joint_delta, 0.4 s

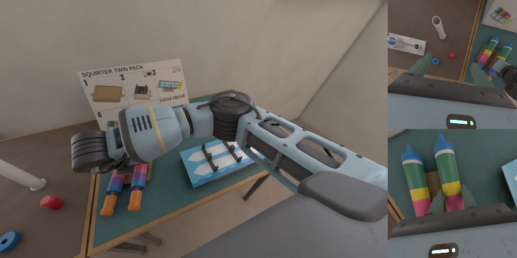R joints 118 -3 -94 86 -116 100 101, 514 52 51, 35 -25 -90, -25 -95 16, 39. L joints 143 67 -81 125 -90 100 56, 465 323 271, 40 7 -91, 1 -100 -8, 93. Torso joints 324. Base. Head -22 45. Camera 216 -30 464, 65 -27 -71, -38 -93 0

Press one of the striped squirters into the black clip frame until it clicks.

R533634524666514461368490 B500500500
